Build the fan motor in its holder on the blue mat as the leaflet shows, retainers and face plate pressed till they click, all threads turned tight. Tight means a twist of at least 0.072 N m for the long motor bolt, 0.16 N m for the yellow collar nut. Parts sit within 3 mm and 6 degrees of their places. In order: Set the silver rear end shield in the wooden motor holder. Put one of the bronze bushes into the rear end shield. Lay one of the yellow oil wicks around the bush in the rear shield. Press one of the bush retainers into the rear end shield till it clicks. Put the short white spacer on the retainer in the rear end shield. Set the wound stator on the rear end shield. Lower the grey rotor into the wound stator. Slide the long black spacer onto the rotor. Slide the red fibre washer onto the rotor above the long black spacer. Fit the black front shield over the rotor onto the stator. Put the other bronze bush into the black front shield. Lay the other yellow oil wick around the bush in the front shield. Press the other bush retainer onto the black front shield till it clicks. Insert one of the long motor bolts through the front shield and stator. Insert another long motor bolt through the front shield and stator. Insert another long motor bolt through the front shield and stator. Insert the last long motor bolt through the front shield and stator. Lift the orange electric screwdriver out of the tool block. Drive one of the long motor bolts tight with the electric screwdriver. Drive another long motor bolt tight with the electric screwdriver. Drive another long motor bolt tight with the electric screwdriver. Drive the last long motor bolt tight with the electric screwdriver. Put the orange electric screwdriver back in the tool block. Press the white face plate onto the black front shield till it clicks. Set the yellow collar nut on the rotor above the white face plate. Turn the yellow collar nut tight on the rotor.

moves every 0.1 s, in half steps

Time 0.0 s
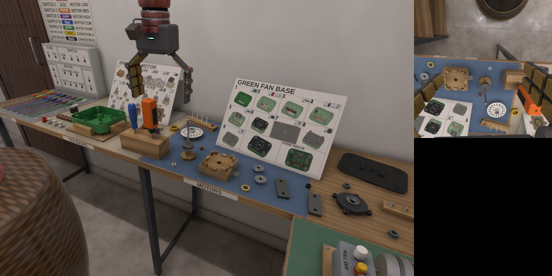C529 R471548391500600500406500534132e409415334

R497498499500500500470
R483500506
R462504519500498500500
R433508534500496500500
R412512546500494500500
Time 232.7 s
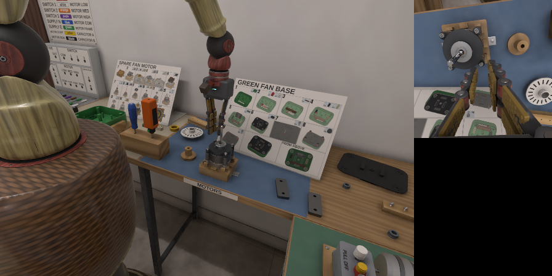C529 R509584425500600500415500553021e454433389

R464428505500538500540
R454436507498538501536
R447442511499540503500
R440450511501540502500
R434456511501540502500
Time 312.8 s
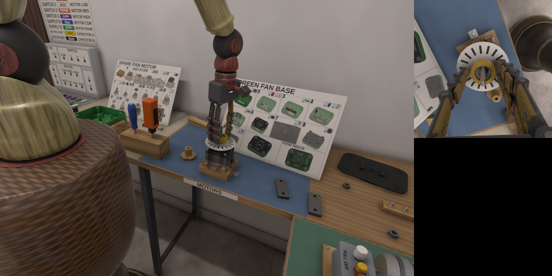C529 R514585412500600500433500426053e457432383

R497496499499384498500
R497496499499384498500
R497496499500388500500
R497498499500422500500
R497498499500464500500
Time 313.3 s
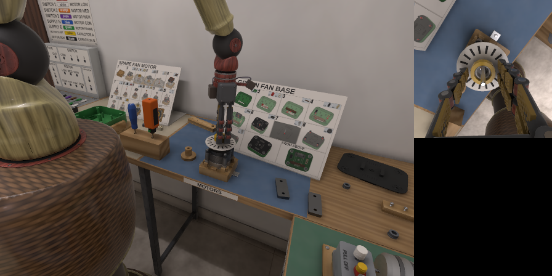C529 R514585412500600500519500402053e457432383

hold
R497496499502500499484
hold
hold
hold
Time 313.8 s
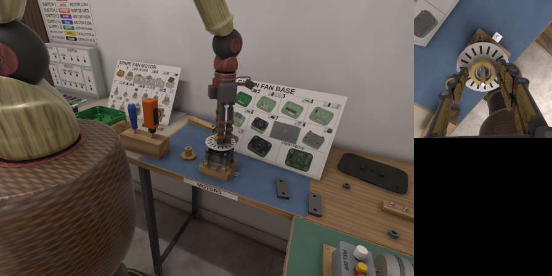C529 R514585412500600500523500403053e456432383

hold
hold
hold
hold
hold
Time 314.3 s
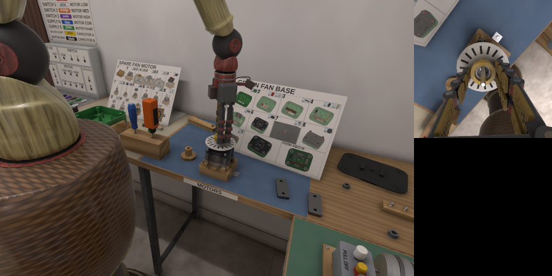C529 R514585412500600500523500403044e456432383

R497496499500500500490
R497496499500504500500
R497496499500536500500
R497496499500580500500
R497498499500608500500
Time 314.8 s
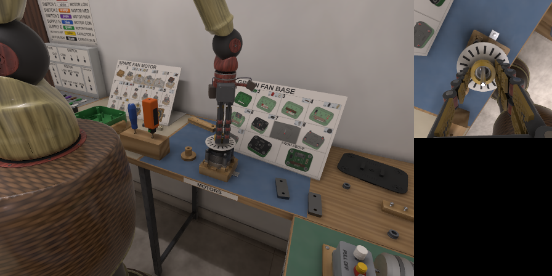C529 R514585412500600500497500400044e456432383

R497498499500616500500
R497498499500616500500
R497498499500616500500
R497498499501616502500
R497498499501616502500
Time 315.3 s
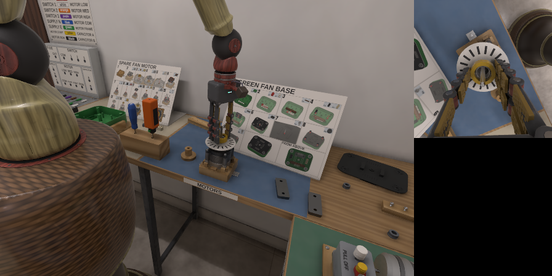C529 R514585412500600500414500450043e457432383

R498498501500616500500
R498498501500616500500
R498498501501616502500
R498498501501616502500
R498498501500616500500
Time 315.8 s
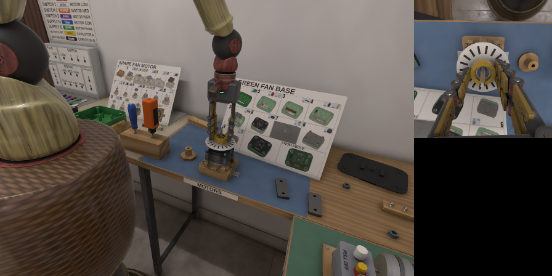C529 R514585412500600500412500547043e457432383

R498498501500616500500
R500498500502616499500
R500498500502616499500
R500498500500616500500
R500498500500616500500
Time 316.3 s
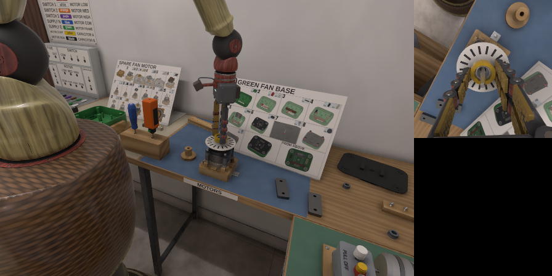C529 R513585412500600500494500600043e457432383

R499498498502616499500
R499498498499616498500
R499498498499616498500
R499498498499616498500
R499498498500616500500
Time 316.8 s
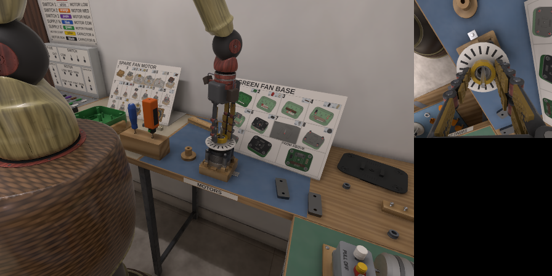C529 R514585412500600500582500558043e457432383

R499498498500616500500
R499498498500616500500
R499498498500616500500
R497498499500614500500
R497498499498612501500
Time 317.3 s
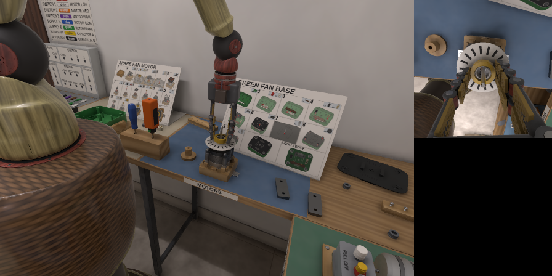C529 R514585412500600501592500461043e457432383

R497498499498580501500
R497496499500536500500
hold
hold
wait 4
R497496497500500500510
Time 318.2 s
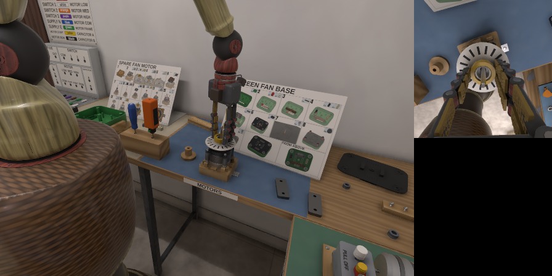C529 R514585412500600500573500431043e457432383

hold
hold
hold
R497496499
hold
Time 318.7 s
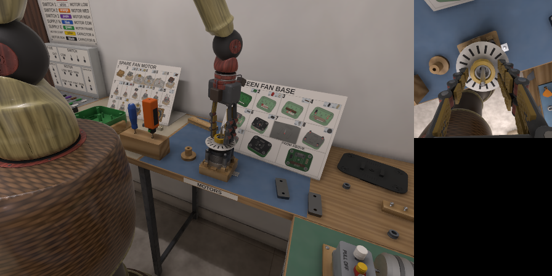C529 R514585412500600500573500431053e457432383

R498496501500484500500
R497496499500442500500
R497496499500404500500
R497496499500386500500
R497496499502384499500
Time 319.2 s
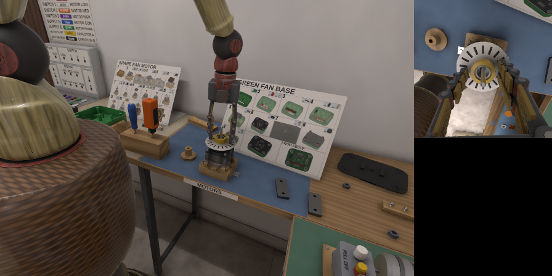C529 R514585412500600500600500491053e457432383

R497496499502384499500
R497498499502384499500
R497498499500384500500
R497498499500386500500
R497496499500386500500
